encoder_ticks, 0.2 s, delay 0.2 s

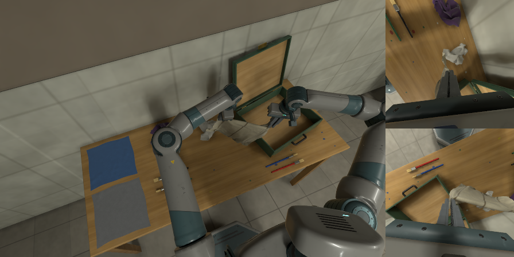R joints 102 61 -91 121 91 -90 90, 545 -322 287, 17 0 -99, 49 87 9, 7. L joints 102 2 -95 77 88 -84 -30, 684 -100 288, 26 0 -97, 93 -26 25, 2. Torso joints 742. Base. Camera 139 231 1168, 52 -16 -84, -36 -93 -4
3213,2738,1012,3424,3089,1022,3076,7,3209,2066,966,2921,3051,1092,1709,2,742,0,0,2048

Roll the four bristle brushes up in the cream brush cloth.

3185,2742,1001,3447,3058,1044,3094,6,3189,2077,955,2949,3030,1108,1729,3,742,0,0,2048
